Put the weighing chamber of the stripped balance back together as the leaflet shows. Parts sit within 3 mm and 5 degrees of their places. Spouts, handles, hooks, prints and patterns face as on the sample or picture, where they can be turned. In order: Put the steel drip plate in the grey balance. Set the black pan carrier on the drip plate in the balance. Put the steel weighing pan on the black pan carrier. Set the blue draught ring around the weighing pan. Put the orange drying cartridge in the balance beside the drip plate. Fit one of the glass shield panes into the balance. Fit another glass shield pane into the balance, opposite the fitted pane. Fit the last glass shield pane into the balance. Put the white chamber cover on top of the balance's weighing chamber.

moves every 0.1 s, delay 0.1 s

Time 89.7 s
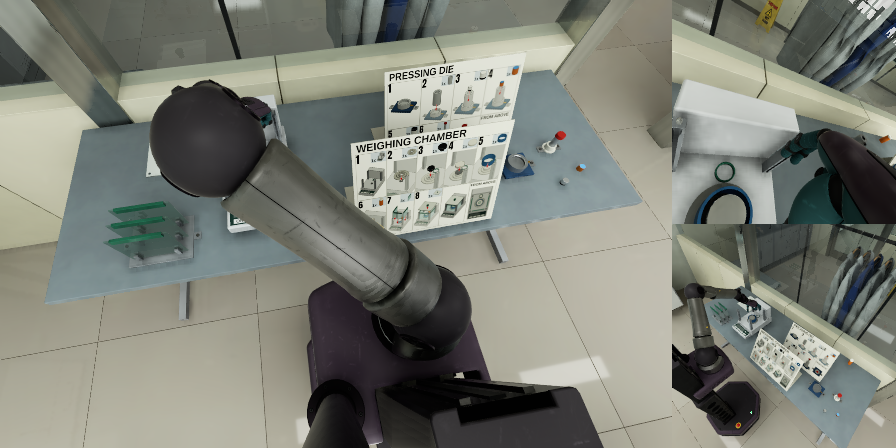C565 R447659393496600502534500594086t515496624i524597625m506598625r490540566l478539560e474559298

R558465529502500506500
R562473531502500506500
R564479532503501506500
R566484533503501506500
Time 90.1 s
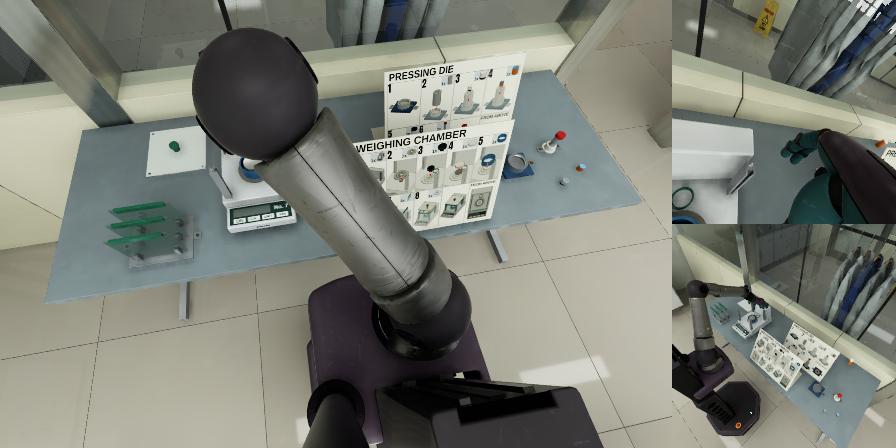C565 R464647402489599504534500594086t515496624i524597625m506598625r490540566l478539560e487549301

R567486534503501507500
R568488534503500506500
R568488534502500506500
R567488533502500506500
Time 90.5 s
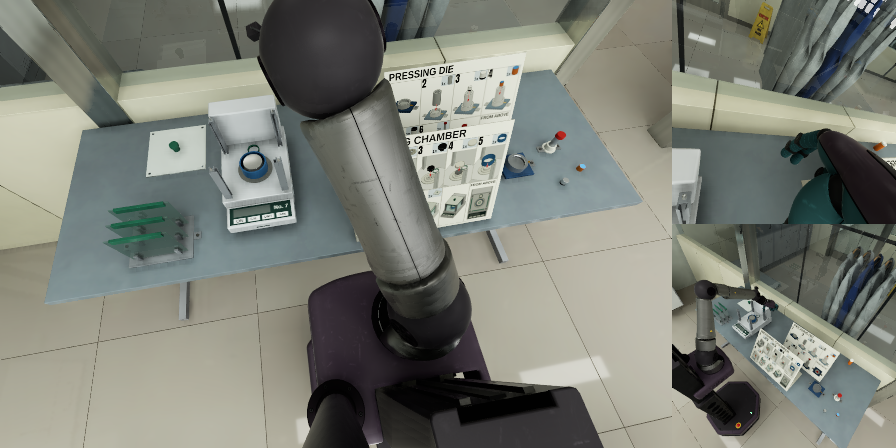C565 R484642413483598506535500594086t515496624i524597625m506598625r490540566l478539560e500545309

R567488534502500506500
R567488534503500505500
R567488534503501504500
R565489533502501503500
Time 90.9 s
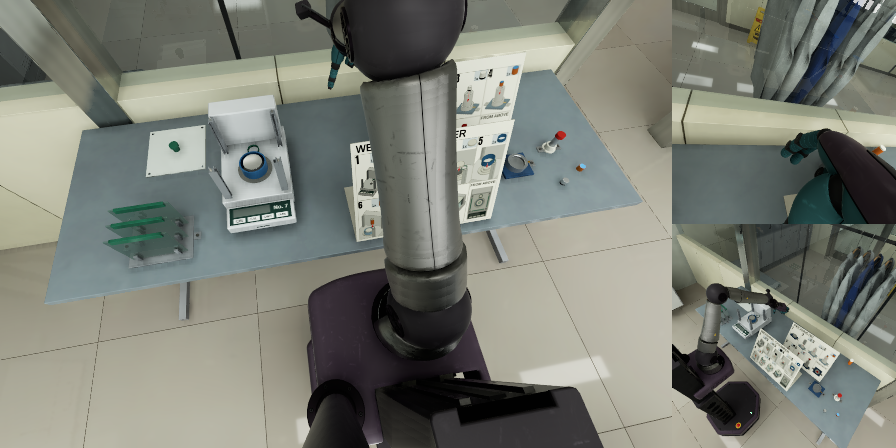C565 R504639424477597508535500594086t515496624i524597625m506598625r490540566l478539560e516544317

R562489531
R554490527
R542492520
R529495513
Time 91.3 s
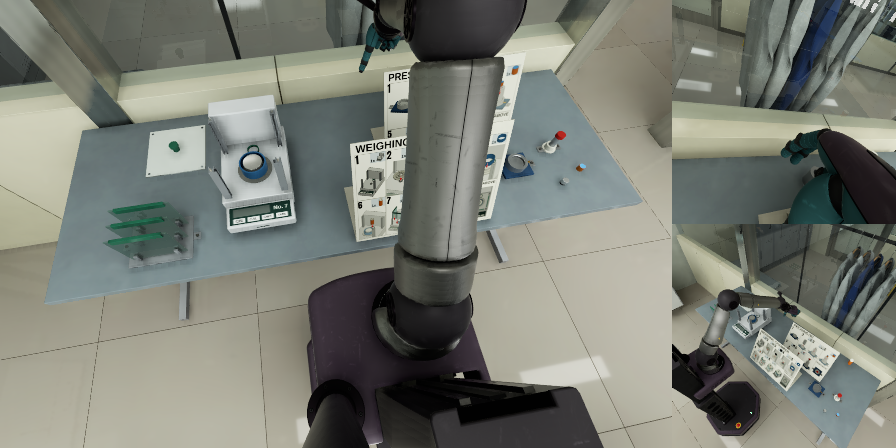C565 R524636435474596510535500594086t515496624i524597625m506598625r490540566l478539560e530547324

hold
hold
hold
R501499499
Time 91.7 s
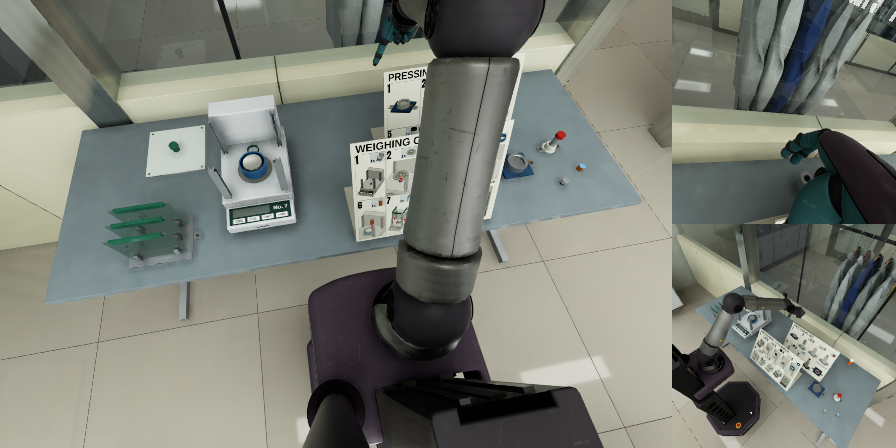C565 R531635438474596510535500594086t515496624i524597625m506598625r490540566l478539560e535548326

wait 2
B501498500
B502493500
B504486500
B506478500
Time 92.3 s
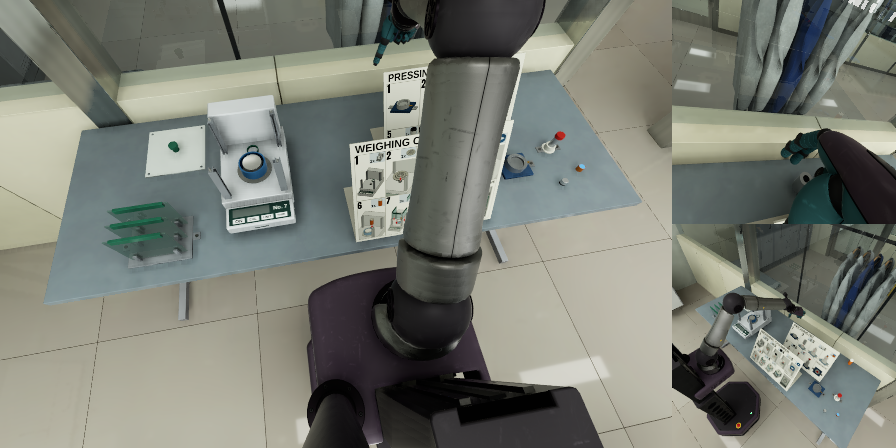C565 R531635438475596510535500594086t515496624i524597625m506598625r490540566l478539560e535548326

B508471500
B510465500
B512459501
B514453501
